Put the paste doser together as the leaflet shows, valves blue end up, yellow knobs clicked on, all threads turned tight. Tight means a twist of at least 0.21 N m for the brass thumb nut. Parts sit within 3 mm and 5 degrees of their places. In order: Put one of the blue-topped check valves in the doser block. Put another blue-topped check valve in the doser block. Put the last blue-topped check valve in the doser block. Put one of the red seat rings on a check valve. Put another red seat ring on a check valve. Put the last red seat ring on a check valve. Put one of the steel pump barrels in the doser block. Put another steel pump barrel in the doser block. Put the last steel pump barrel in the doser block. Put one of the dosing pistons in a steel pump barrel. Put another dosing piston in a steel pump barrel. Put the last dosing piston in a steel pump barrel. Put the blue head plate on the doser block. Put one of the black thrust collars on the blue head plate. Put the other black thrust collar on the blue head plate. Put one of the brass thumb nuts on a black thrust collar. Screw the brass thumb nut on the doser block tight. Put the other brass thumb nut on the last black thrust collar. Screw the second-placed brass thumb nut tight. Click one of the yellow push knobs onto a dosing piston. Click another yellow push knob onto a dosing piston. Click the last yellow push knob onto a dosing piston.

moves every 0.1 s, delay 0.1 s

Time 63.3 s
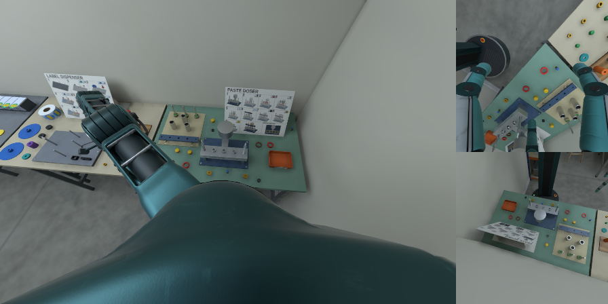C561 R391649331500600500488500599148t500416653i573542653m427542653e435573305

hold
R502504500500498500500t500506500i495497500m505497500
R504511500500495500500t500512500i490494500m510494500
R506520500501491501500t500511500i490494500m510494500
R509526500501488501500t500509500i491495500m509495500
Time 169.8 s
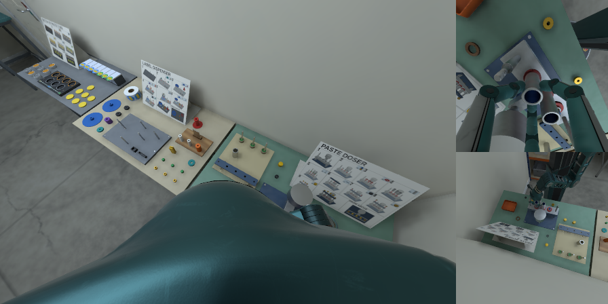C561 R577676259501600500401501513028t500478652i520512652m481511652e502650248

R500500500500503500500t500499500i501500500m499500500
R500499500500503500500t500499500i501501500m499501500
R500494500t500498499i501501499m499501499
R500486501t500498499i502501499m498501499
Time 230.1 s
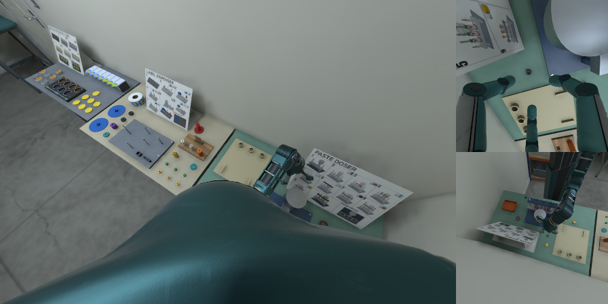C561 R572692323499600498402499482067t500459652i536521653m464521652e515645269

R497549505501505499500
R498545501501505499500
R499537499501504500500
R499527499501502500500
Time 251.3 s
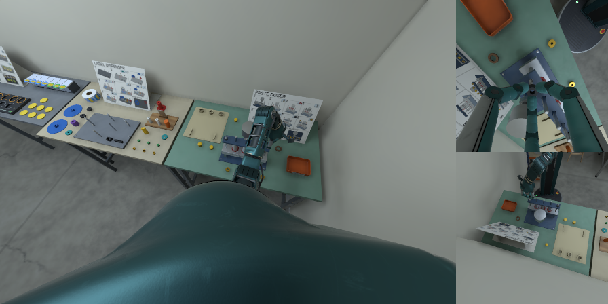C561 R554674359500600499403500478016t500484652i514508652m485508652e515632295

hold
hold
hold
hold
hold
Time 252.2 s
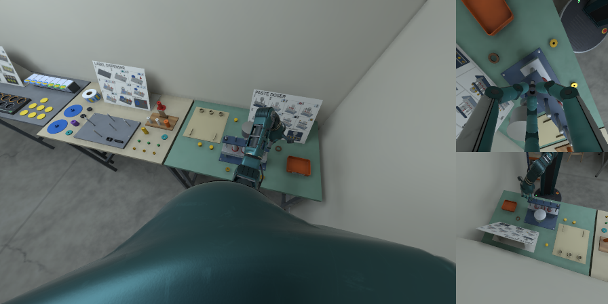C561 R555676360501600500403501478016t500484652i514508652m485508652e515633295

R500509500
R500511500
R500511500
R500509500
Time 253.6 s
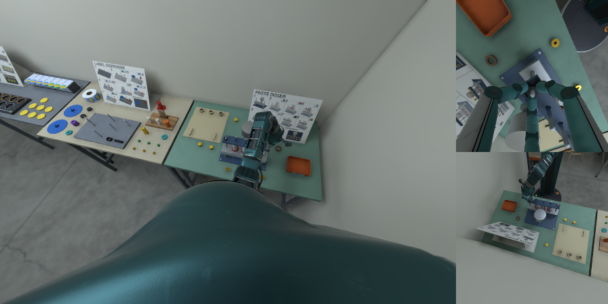C561 R555682360501600500402501480018t500483652i515509652m484509652e515633295

R500487499t500497500i502501500m498501500
R499480493t500491500i507504500m493504500
R498477484500501500500i507504500
R490490473500502500500t500494500
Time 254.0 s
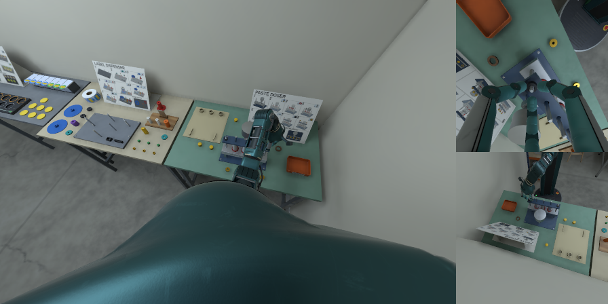C561 R555678359501600500402501482023t500480652i517510652m482510652e514633294

R480506466500503500500
R471521470
R467529478499502501500
R465533487499502501500
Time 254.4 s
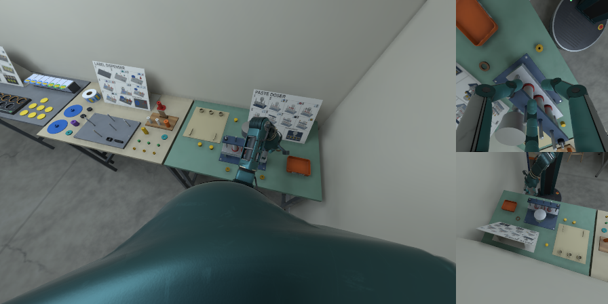C561 R548676347501600501401501485038t500473652i523514652m477514652e509641283

R464534493500502500500
R463534496
R462533498500501500500
R462532501
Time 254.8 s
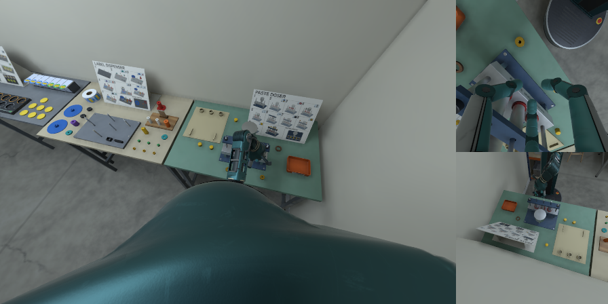C561 R530693342501600500401501488038t500472652i524514652m476514652e502645275

R461530503
R460529504
R460528506500499501500
R464527506500497501500
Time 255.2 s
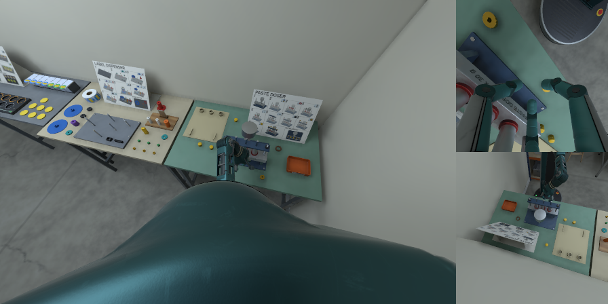C561 R513706343501600500401501488038t500472652i524514652m476514652e497645275

R469524505500496501500
R481520503500496501500
R492516501500497500500
R498510499500498500500
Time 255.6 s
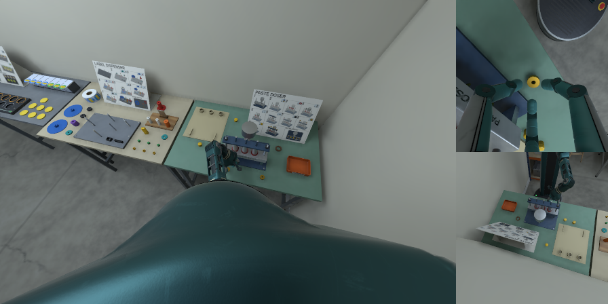C561 R500717345501600500401501483038t500472652i524514652m476514652e492644279

hold
R500500500
hold
hold
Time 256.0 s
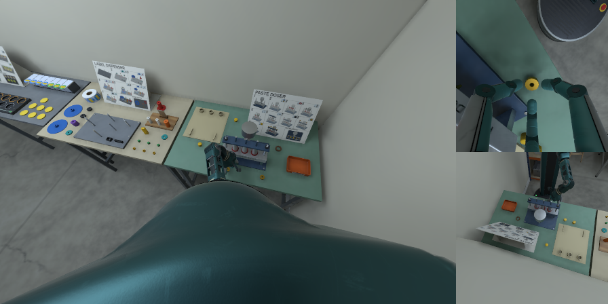C561 R499720345501600500402501481038t500472652i524514652m476514652e492643279

R500508500
R501515501500500501500
R501516501
R500513500
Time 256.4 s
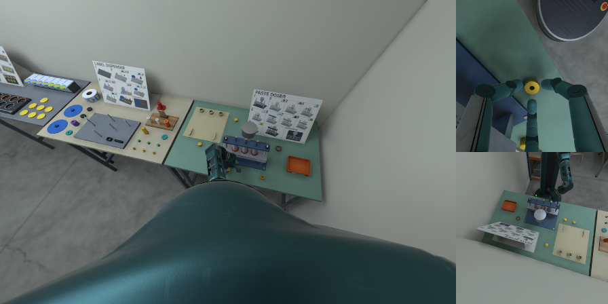C561 R499723345500600500402500481038t500472652i524514652m476514652e492643281

R500507500
hold
hold
hold
hold
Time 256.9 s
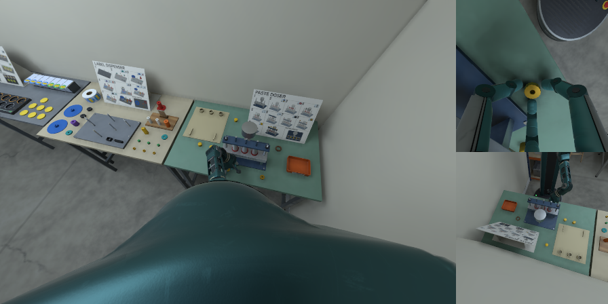C561 R500727345500600500402500481038t500472652i524514652m476514652e492642283

Rt500503500i498499500m502499500
Rt500505500i496498500m504498500
Rt500505500
Rt500505500i496498500m504498500
Rt500505500i496498500m504498500
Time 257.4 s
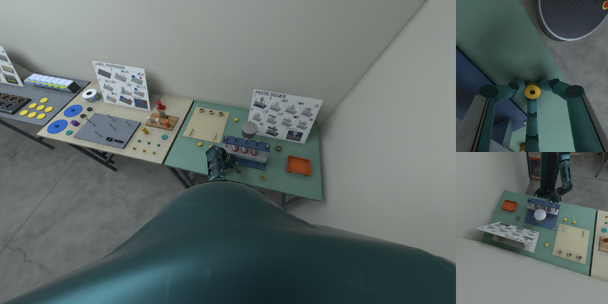C561 R500727345500600500402500481030t500478652i520512652m480512652e492642283

Rt500505500i496498500m504498500
Rt500501500i499500500m501500500
Rt500508496i490494495m509495495
Rt500515492i481489489m518490489
Rt500520489i475486484m524486485
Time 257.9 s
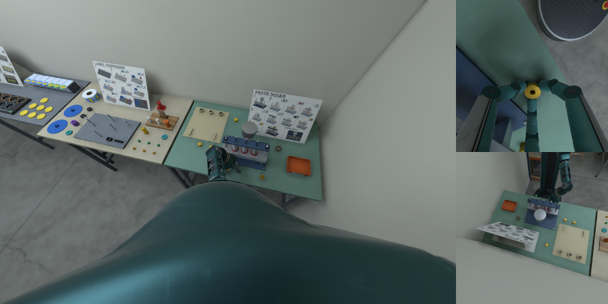C561 R500726345500600500402500481025t500480653i519511653m482510652e492642283

R500499500t500519490i476486485m523487486
R500493500t500513494i483490491m516491492
R499487500500498499500
R496480501500494499500
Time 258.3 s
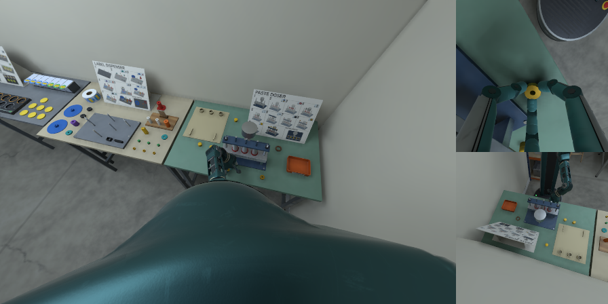C561 R500726345500600500402500481023t500481652i518510652m483510651e492642282

R493473503500489500500i482490491m517490491
R489466506500485500500t500516493i480488489m520489489
R486461509500483500500t500518491i478487487m522488487
R485459511500483500500i476486485m523487486
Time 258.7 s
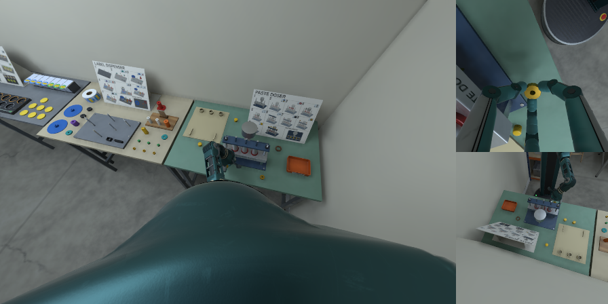C561 R496714347501600500406501466023t500481652i518510652m483510652e491644277

R485459512500482500500i477487486
R487460514500482500500
R489462516500482501500
R491464517499482501500
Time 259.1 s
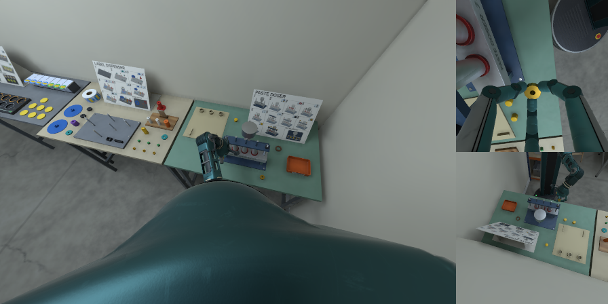C561 R490696352501600501418501442023t500481652i518510652m483510652e490644278

R495465517500482500500
R499468519500483500500
R502472520500483500500
R506476520500482500500
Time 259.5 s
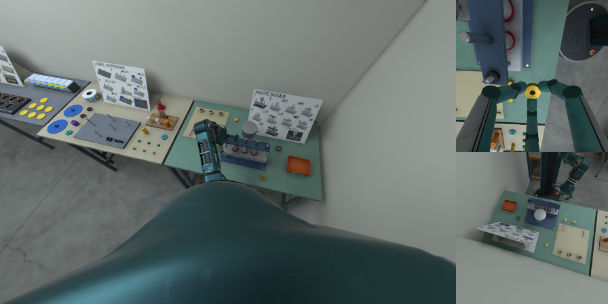C561 R488680360501600500437501422023t500481652i518510652m483510652e489641284

R510480519500482501500
R513485519500482501500t500516492i480488488m519489489
R515491518501483500500t500514493i482490490m517491491
R514499515501484500500t500516492i480488489m519489489
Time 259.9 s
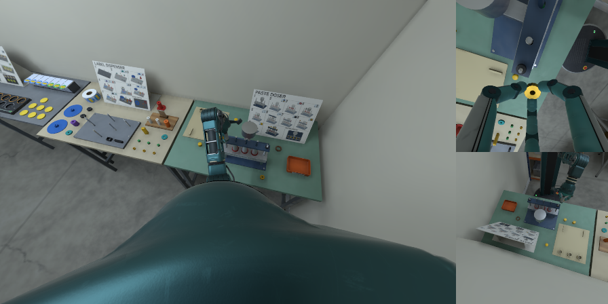C561 R492671369500600500461500408023t500481652i518510652m483510652e492637291

R511505511500486500500t500518491i478487487m522488487
R507509506500489500500t500516492i480488489m519489489
R503509502501493500500t500513494i483490491m516491492
R501505500501497500500
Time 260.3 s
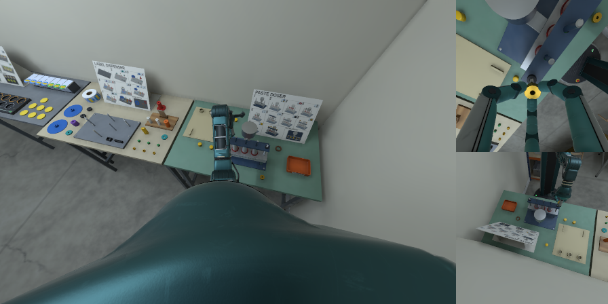C561 R496672374500600500479500402023t500481652i518510652m483510652e495636294

Rm516491492
hold
hold
R500500500
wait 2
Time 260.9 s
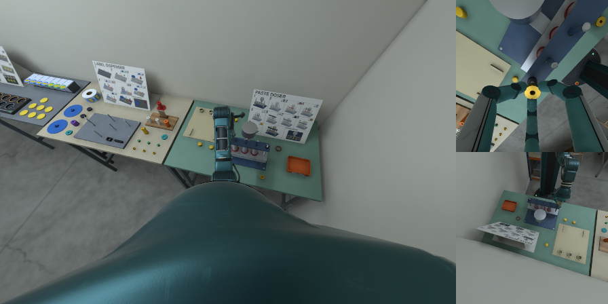C561 R497674374500600501484501401023t500481652i518510652m483510652e496636293

R500502500499500500500
R500504501
R500505501499500500500
R500505501
R499505500
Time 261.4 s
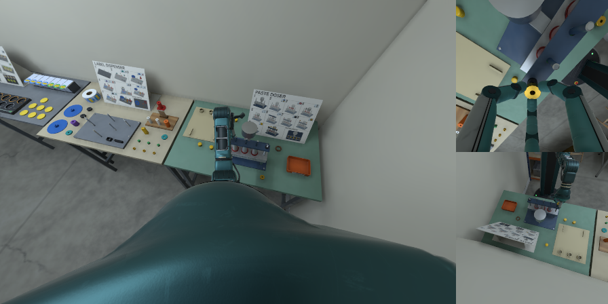C561 R497676374500600500484500401023t500481652i518510652m483510652e496636293

R499505500
hold
hold
R499500500t500514493i482490490m517491490
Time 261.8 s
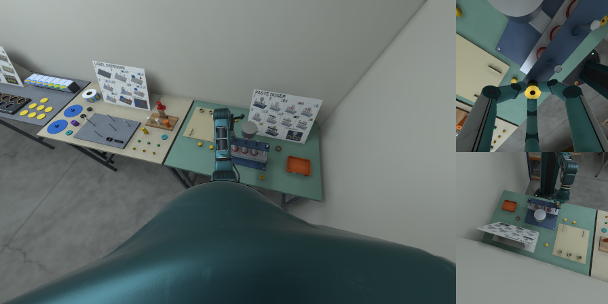C561 R497678374500600499484499401023t500481652i518510652m483510652e496636293

Rt500515493i481489490m518490490
Rt500517492i479488488m521489488
Rt500519490i476486485m523488486
Rm523488486
Rm523488486
Rm523488487
R500500499500501500500
R500500499500505500500
R500501498500524500500
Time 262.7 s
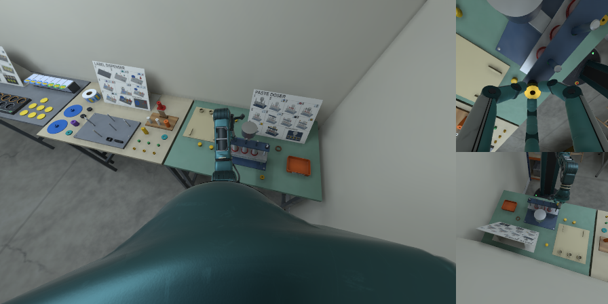C561 R497678374500600500482500402023t500481652i518510652m483510652e496636293

R500501498499544500500
R499500499499552500500
R499500499500554500500i477487486m523488486
R499500499500555500500
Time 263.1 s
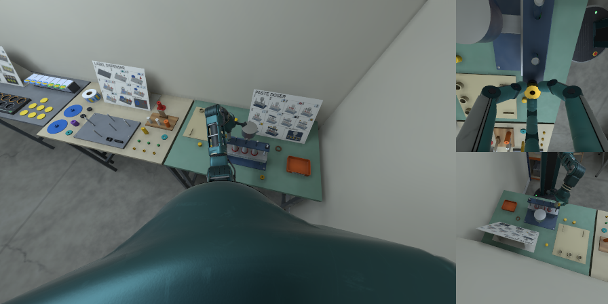C561 R497678374499600500427499432023t500481652i518510652m483510652e492634297

R499500499499555499500
R499500499499554499500
R498500499499554500500
R498500499499554500500
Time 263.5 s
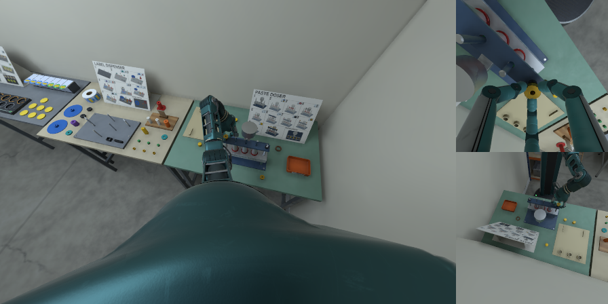C561 R497678374499600501400499507023t500481652i518510652m483510652e489624308

R499500500499551500500
R499500500499532500500
hold
hold
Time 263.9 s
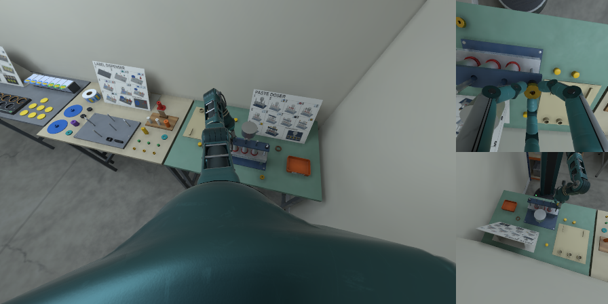C561 R497678374500600501421500561023t500481652i518510652m483510652e490609320

hold
hold
Rt500510496i488493494m512494494
R499500500500498500500t500499500i499500500m501500500
R499500500500497500500i501500500m499500500
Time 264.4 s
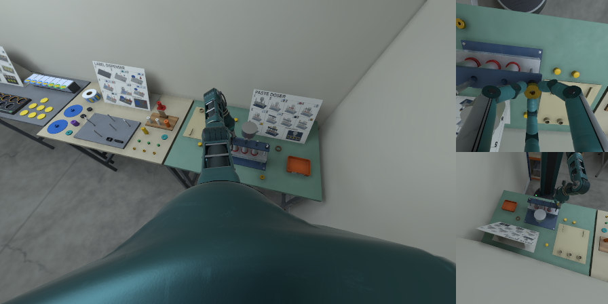C561 R497678374500600500421500561023t500481652i518510652m483510652e490608320

R499500500500493500500t500499500i501501500m499501500
R499501500500476501500t500499500i501501500m499501500
R499501500500457501500t500498500i502501500m498501500
R499500500500448500500t500498499i502501500
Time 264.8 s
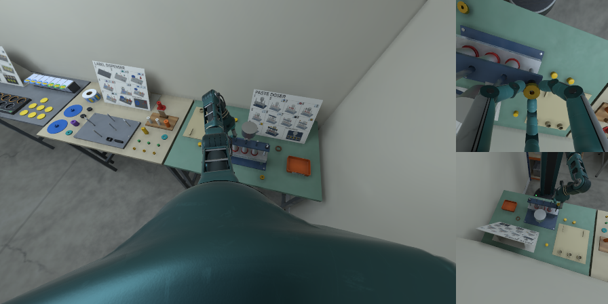C561 R497678374498600500408499538029t500477653i520511652m480511652e489613317

R500500499501446499500i501500500
R500500499501447499500
R500500499500447500500
R501500499500447500500
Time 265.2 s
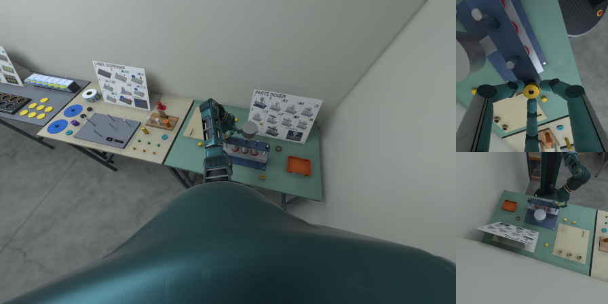C561 R497678374499600500409499459032t500475652i521512652m479512652e490628304

R501501499501447500500t500501500
R501501500500447500500
R501500500500451500500t500499500i501500500m499500500
R501500500501469500500
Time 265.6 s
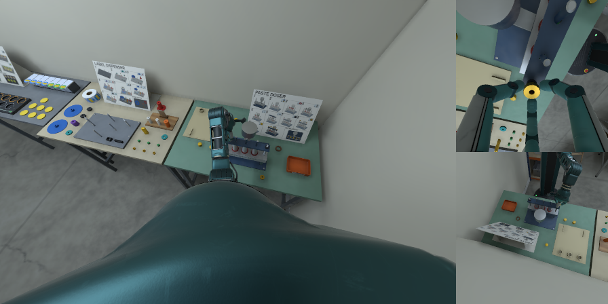C561 R497678374500600499458499409032t500476652i521512652m479512652e494635295

hold
hold
Rm499500500
Ri501500500
hold
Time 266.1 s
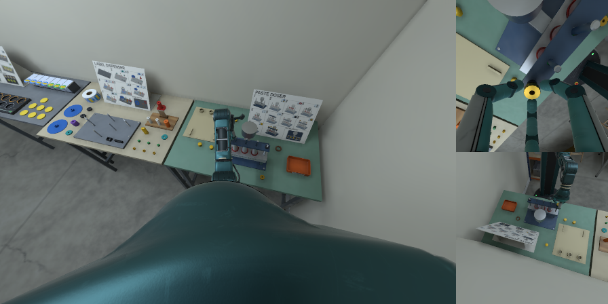C561 R497678374500600500484500401034t500475652i522512652m478513652e496637293

hold
R500500500500501500500t500504500i496498500m504498500
R499500500500502500500
R499500500500502500500i496498500m504498500
R500500500500503500500i496498500m504497500
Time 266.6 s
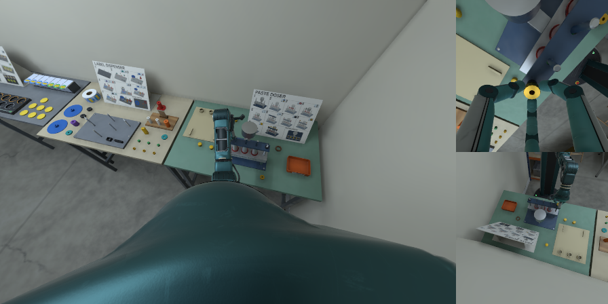C561 R497678374500600500482500402028t500478652i520511652m481511652e496637293

R500500499500503500500t500499500i501500500m504497500
R500500499499506500500t500504498i494496497m506496497
R500501500499524500500t500514494i482489490m517490490
R500500500500543500500t500520491i476486486m522487486
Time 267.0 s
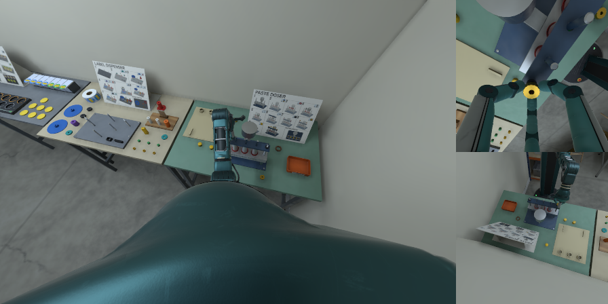C561 R497678374500600499477499403026t500477652i519511653m483510653e495636293

R500500500500551500500t500520491i476486485m523487485
R500500500500552500500t500522489i474485483m526485482
R500499500500553499500t500524487i472483480m528483479
R500499500499553499500t500525486i470482479m530483478
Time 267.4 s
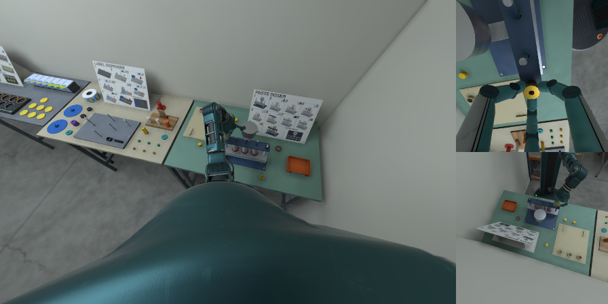C561 R497678374499600500413499451023t500479652i517510652m484509652e491632299

R500499500500553500500i471482479
R500499499500553500500i471482479
R500499499500553500500
R500499499499549500500
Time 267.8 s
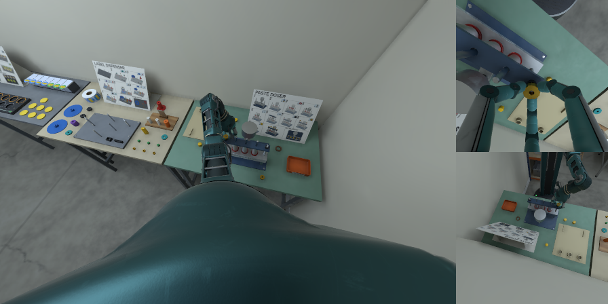C561 R497678374499600501402499519022t500479651i517510652m484509652e489620311

R500499499499530500500
hold
hold
R500499498500500500500t500522488i474484482m527484481
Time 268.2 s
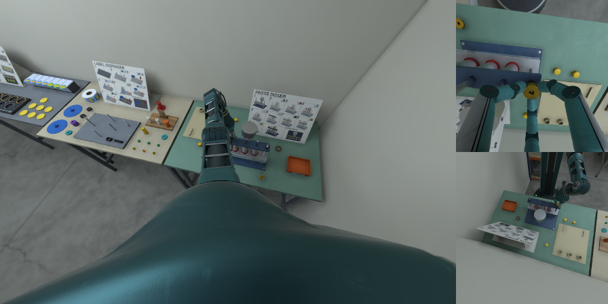C561 R497678374500600500421500562022t500480651i517510652m484509652e490608320

Rt500524487i471482479m529482478
Ri471482479m529482478
Ri471482479m529482478
Ri471482479m529482478
Rt500519491i477486486m523486485
R500499498500498500500t500507497i492495496m508495496
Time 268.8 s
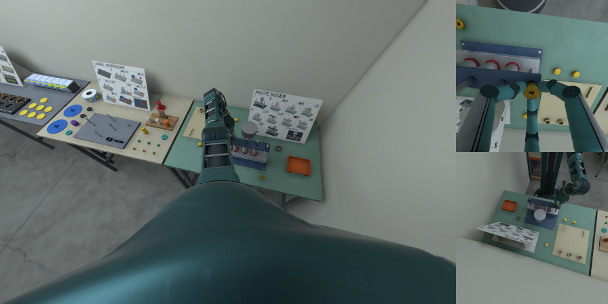C561 R497678374500600500422500562022t500480651i517510652m484509652e490608320

R500499498500497500500t500499500i501500500m499500500
R500499499500497500500t500499500
R500499499500494500500t500498500i501501500m499500500
R499500500500475501500t500498500i501501500m499500500
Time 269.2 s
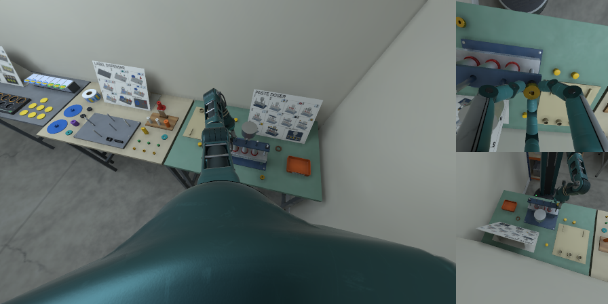C561 R497678374500600500420500560027t500478652i519511652m481511652e490609319

R499501500500456501500m500500499
R500500499501448500500
R500500499501447499500
R500500499500447499500i501501500m499500500
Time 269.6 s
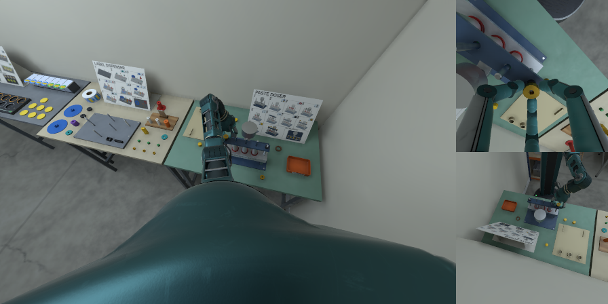C561 R497678374499600500400499498029t500476652i520511652m481511652e489621310

R500500500500447500500
R501500500500447500500
R501501499501447500500
R500501499501447501500t500501500
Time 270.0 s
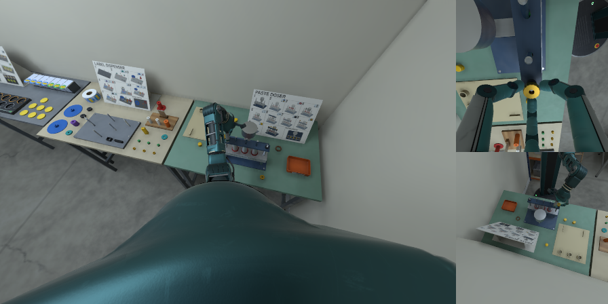C561 R497678374500600499433499426031t500476652i521512652m480511652e491632298

R500500499500451500500t500500501i501501500m498501500
R501499500501469500500
hold
Rt500499500
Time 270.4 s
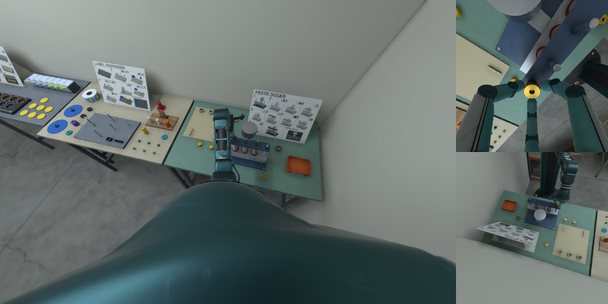C561 R497678374500600500485500401032t500476653i521512652m479512652e496637293

hold
Rm499501501
Ri501500500
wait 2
R500501500499501500500t500505500i496498500m505497500
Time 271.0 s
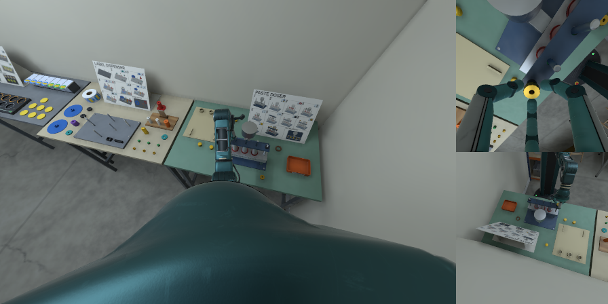C561 R497678374500600500484500401035t500475653i522513652m478513653e496637292

R500501500499502500500
R499500500500503500500t500505500i496498500m505497500
R500500499500503500500t500500499i496498500m505497500
R500500499500503500500t500505498i494497498m506496497
